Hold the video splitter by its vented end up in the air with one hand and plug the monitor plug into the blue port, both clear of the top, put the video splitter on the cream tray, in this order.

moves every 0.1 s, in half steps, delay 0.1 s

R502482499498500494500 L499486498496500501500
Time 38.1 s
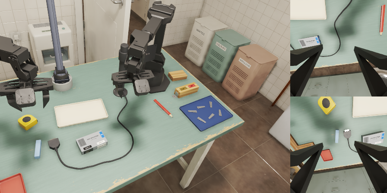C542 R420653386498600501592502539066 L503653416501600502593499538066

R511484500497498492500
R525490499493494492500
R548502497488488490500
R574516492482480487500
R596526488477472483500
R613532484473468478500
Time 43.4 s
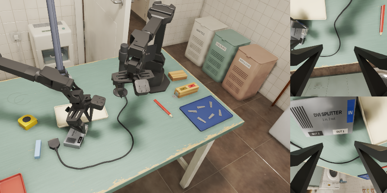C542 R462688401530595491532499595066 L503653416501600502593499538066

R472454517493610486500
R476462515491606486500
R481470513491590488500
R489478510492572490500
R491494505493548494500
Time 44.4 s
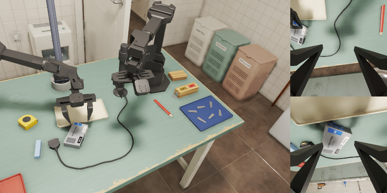C542 R453688404513592463595499531066 L503653416501600502593499538066

R510484511500510494500
R513486517501520491500
R517486528503536486500
R518486538502546482500
R519490544502552482500
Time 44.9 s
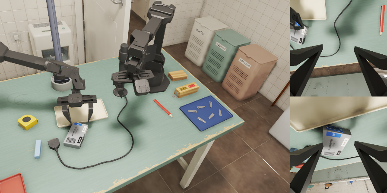C542 R454689406509592462599496514066 L503653416501600502593499538066

R519494544502552482500
R514504533501538487500
R511510517500524489500
R509496497501512491500
R512478481500506489500
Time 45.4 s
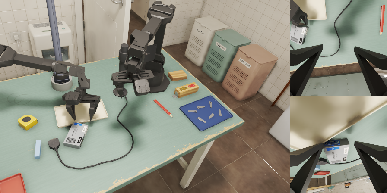C542 R455694411504592460599490488066 L503653416501600502593499538066

R510468471
R507468461
R504466460499502492500
R503462469499500492500
R498460482499494492500
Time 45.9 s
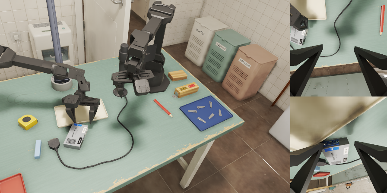C542 R455694408506592461599489488066 L503653416501600502593499538066

R493458492499490492500
R490456491499490492500
R493454486499492492500
R498454482
R502454478
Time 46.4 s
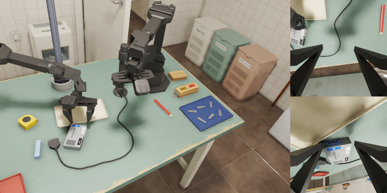C542 R452694407508592461599489493066 L503653416501600502593499538066

hold
hold
R507456485499500492500
hold
hold
R506456498499496492500
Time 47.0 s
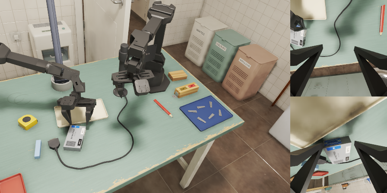C542 R452694406507592461599489494066 L503653416501600502593499538066

R503456508497492491500
R501456508495490491500
R500456506495488491500
R503458497495492493500
R506460483497496492500
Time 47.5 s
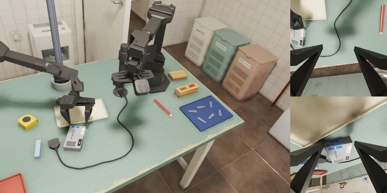C542 R451694406509591459599490499066 L503653416501600502593499538066

R510470481
R512478481500502494500
R515482484500502496500
R515482490500502500500
R519486493500500504500
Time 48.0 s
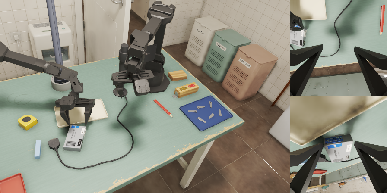C542 R451694404508591459600490499066 L503653416501600502593499538066

R518486496501500508500
R516488496500500511500
R513490495500502513500
R513494495
R513498495
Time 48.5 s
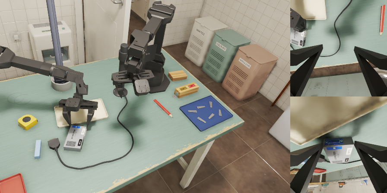C542 R452696404499591459600501499066 L503653416501600502593499538066

R508502493499502498500
R502504493499500498500
R502498493
hold
R501490491
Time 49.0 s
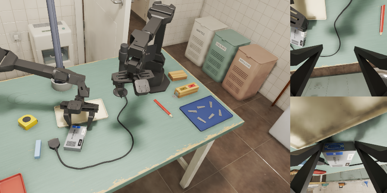C542 R452699405498591459600502499066 L503653416501600502593499538066

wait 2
R505480490
R508474488500500494500
hold
R508474488500500494460
R508474486500500494460
R508474486500500494460
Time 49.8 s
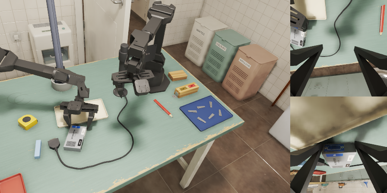C542 R452699404498591459600502499065 L503653416501600502593499538066

hold
R508470488
R512450487500502489500
R514428491501500487500
R511414496500494487500 L499486498494502502500
R508404505498482488500 L496484501494504500500
R505406513498468490500 L493484505492512501500
R503412520497452491500 L485484510487524500500
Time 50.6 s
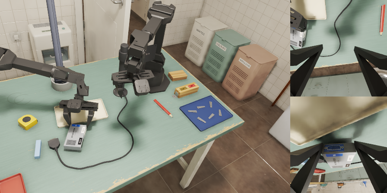C542 R452695404500591459600502504065 L503653416501600502593499537066

R503420525497436491500 L474486516482540498500
R502424527496424489500 L463490520476554498500
R498430530498418490500 L453496524472566500500
R498434530500418489500 L448500526470576500500
R497436527500418489500 L445502529469580503500
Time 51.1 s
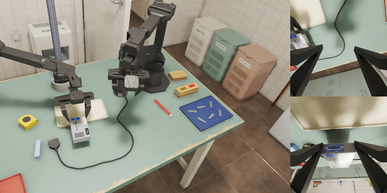C542 R450689408517591463587503549065 L498655419501600492600499506066

R495436521500420487500 L442502532469582507500
R494436519498420488500 L440504533470580511500
R495438517498422488500 L440504533471580513500
R496438518500422487500 L439504531472580517500
R495440521500420489500 L439504531473582519500
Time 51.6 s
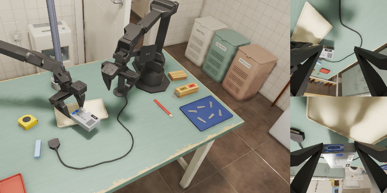C542 R448685413533591476551504586065 L488658424490597478590500456066

R496440523500420489500 L443502530476578522500
R495440525500422489500 L445504529479574523500
R495440525502428489500 L447512524484566521500
R494440524502434489500 L451524518488554519500
R499438520501446487500 L458532513493538515500
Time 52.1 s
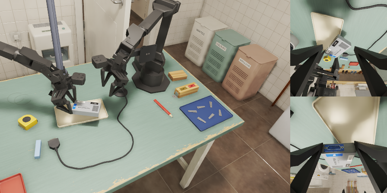C542 R445682419540592500489505599065 L476663431464591479548499412066

R505438513501460487500 L465542509498524511500
R509442507501476487500 L474534505498512507500
L482524502
R512448498 L488512502
hold
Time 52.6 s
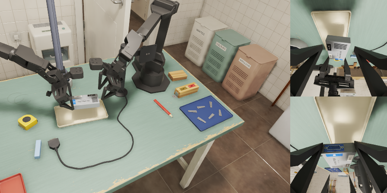C542 R444680422539591510466504594065 L471670433456588483535500406066

hold
hold
L492492495499502503500
L488490492500500504500
L487490488502500506500
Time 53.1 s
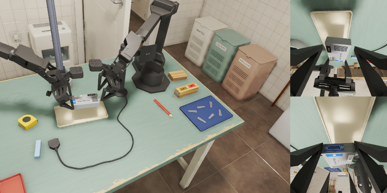C542 R444680422539591511466504594065 L471671433456589484535501406066

L486490484503500508500
L488496485504498505500
L494504489504498505500
L497504491
L498502490
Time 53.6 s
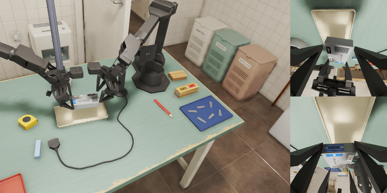C542 R444680422540591511466504594065 L469673432455588488535505407066

L498500490
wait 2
L500494496
hold
L499490498
L499486498496500501500
L498484501
L497482503494498502500
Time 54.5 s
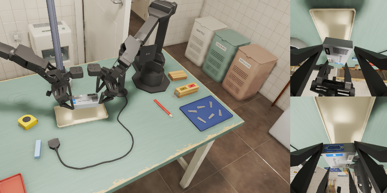C542 R444680422540591511466504594065 L469674432454588488535505407066

L495482504492498503500
L494482507489500500500
L493486505485500499500
L493488505480500497500
L494490500480500497500
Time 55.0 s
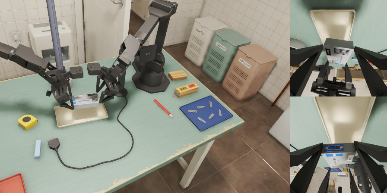C542 R444679422540591511466504594065 L469674433456588484536501407066

L494492500480500499500
L495498498
L499504496492502501500
L499506496
L497510497
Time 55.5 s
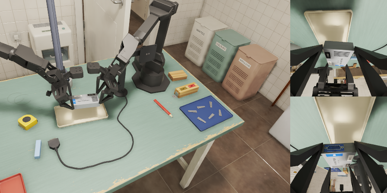C542 R444679422540591511466504594065 L469676433458588477536493407066

L497512497
L499510496
L499506496
hold
hold
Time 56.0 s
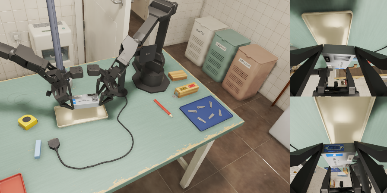C542 R444679422540591511466504594065 L469679432458588477535493407066

hold
L499496496498498501460
L499496498498498501460
L499496498498500501490
L499496498498500501490
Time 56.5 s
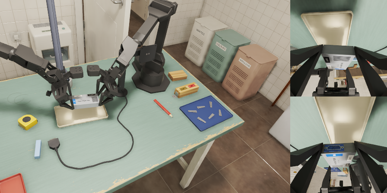C542 R444679422540591511465504594065 L469679432458588477535492407065

L499496498498500501490
hold
R513452495502502489510
hold
R511454494
R506458493 L497492497
R499462492499500492500
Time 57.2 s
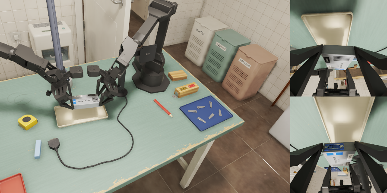C542 R444679423540591511466503594066 L469680433458588477535493407065

R489466487
R479468482
R469466475500492494500
R465466468500482494500 L496490495
R471472457502464493500 L495484491500498504500
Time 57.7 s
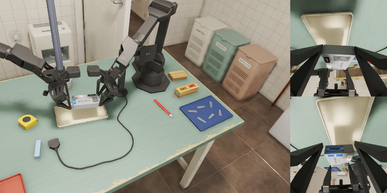C542 R440678421539591512462504593066 L469680433458588477535492407065

R481482447502450495500 L491478488
R489488442504436494500 L490476485498496507500
R495492440504428494500 L491474482498496507500
R503494439505420496500
R506492440505418496500 L494478483500496504500
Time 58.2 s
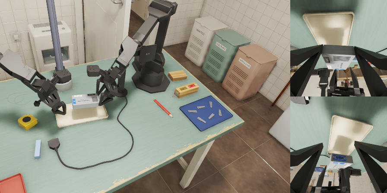C542 R435679411531591528427504568066 L469679433458588479536495407065

R504492437503416497500
R502494435501414497500 L494480483500498504500
R503498433500414500500 L494480485500498504500
R502498431500414500500 L496480484500498504500
R502498431500414500500 L494480485500498504500
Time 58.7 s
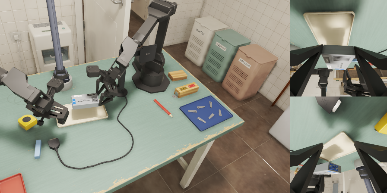C542 R434682400508591542401502513066 L469679432458589481536497407065

R503496433500416500500 L494480485
R502502437500424500500 L494480485500498504500
R500508442498434501500 L494480483
R500516455497450499500 L494478483500498504500
R502520465497466497500
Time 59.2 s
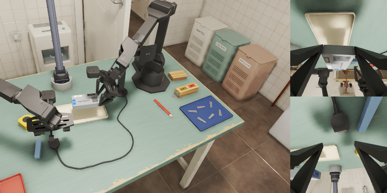C542 R433686389482590540409500459066 L469679432458589483537500407065

R502520478499480498500
R501518487
R501508491
hold
hold
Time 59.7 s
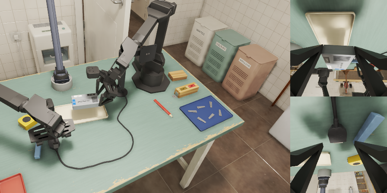C542 R432692386477590538414499449066 L469679432458589484536501407065

hold
R506490493500500496497
R511490494504500494491
R511496494506498493500
R510500492509498495500
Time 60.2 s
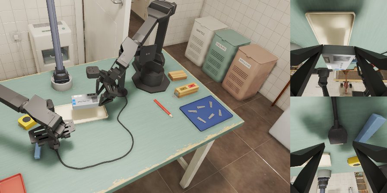C542 R433693386477589538414500448057 L469679432458589484536501407065

R504508492
R500514494506500498500
R500510494
R499506496502500499497
R499500496
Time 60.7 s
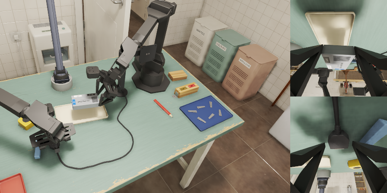C542 R433696386476588542415502447057 L469679432458589484536501407065

hold
hold
R502490495499500498482
R502490495
hold
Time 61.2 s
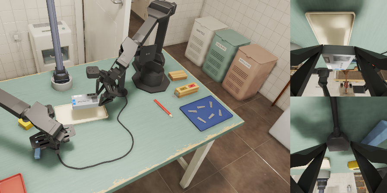C542 R432698386476587542415502447041 L469679432458589484536501407065

hold
R504488494499502496490
R504488494499502496490
R504488494499502496490
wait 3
R511462500497500492500
R515436505497500491500
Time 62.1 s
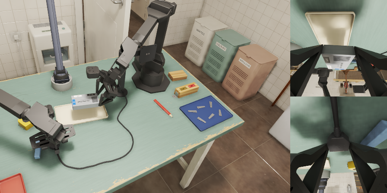C542 R432698386475587542415502447039 L469678432458589484536501407065

R512422510497504491500
R509410518497512491500
R508408527496524489500
R504416535497538491500
R503430542497554491500
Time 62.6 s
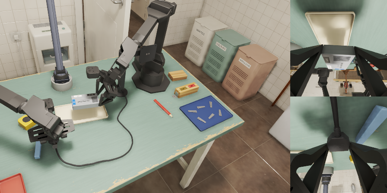C542 R432690389480588544409501458039 L469678432458589484536501407065

R502438546497568492500
R501444549497576492500
R500448551497580492500
R500452551497580492500
R500454553498582494500
